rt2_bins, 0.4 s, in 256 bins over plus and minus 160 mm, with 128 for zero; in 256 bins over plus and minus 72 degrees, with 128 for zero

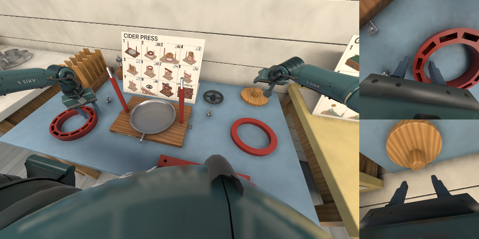R 755 -249 823, 69 -1 -72, 2 100 1, 62. L 409 530 745, 0 -1 -100, -73 68 -1, 50. Base. Head 14 51. Camera 103 19 1216, 61 16 -77, 25 -97 0

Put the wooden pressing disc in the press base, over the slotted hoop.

0 128 128 128 128 128 128 112 128 128 128 128 128 127 231 128 128 128 128 128
